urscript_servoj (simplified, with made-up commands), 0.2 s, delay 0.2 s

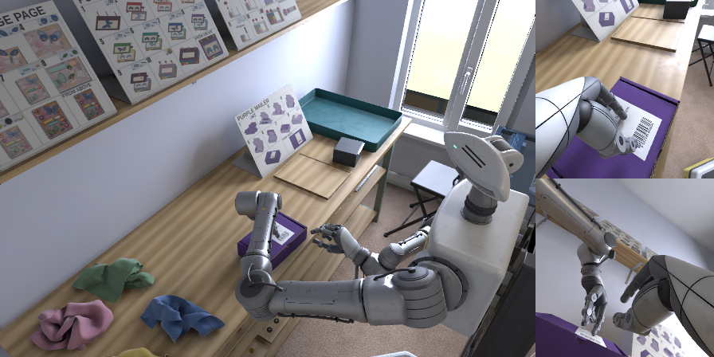R joints 10 27 -65 134 98 72 -103, 481 -36 135, 95 6 -31, 32 -6 95, 9, tips 16 33 134, 17 68 135, 7 47 80, -11 43 71. L joints 62 31 -58 89 80 -67 27, 635 -23 88, -45 -13 -88, -68 69 25, 19, tips 15 -28 135, 16 -80 136, 7 -47 80, -11 -44 71. Torso joints 718. Base. Camera 36 859 1172, 46 -64 -62, -82 -58 -1
right: servoj([0.1777, 0.4760, -1.1379, 2.3470, 1.7133, 1.2490, -1.7926])
right: rq_move(233)
right: set_thumb([0.016, 0.033, 0.134])
right: set_index([0.017, 0.068, 0.135])
right: set_middle([0.007, 0.047, 0.080])
right: set_ring([-0.011, 0.043, 0.071])
left: servoj([1.0759, 0.5368, -1.0067, 1.5574, 1.3899, -1.1698, 0.4754])
left: rq_move(207)
left: set_thumb([0.015, -0.028, 0.135])
left: set_index([0.016, -0.080, 0.136])
left: set_middle([0.007, -0.047, 0.080])
left: set_ring([-0.011, -0.044, 0.071])
set_torso([0.718])
set_base([0.000, 0.000, 0.0000])

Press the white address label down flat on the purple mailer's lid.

right: servoj([0.1787, 0.4751, -1.1376, 2.3452, 1.7133, 1.2490, -1.7921])
right: set_thumb([0.016, 0.032, 0.134])
right: set_index([0.016, 0.068, 0.135])
left: servoj([1.0682, 0.5314, -1.0148, 1.5466, 1.3916, -1.1729, 0.4687])
left: rq_move(217)
left: set_thumb([0.015, -0.028, 0.134])
left: set_index([0.016, -0.071, 0.135])
left: set_ring([-0.011, -0.043, 0.071])
set_base([0.000, 0.000, 0.0002])
